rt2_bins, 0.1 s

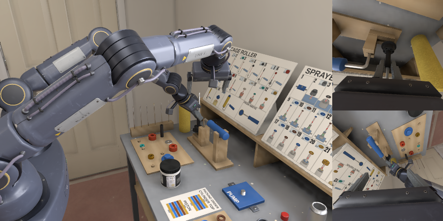R 676 10 1127, 20 54 -82, -94 35 0, 110. L 746 199 927, 58 9 -81, -15 99 0, 20. Base. Camera 245 -736 1424, 32 86 -40, 93 -36 -3

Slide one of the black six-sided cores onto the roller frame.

0 128 128 128 128 128 128 0 128 128 128 128 128 128 188 128 128 128
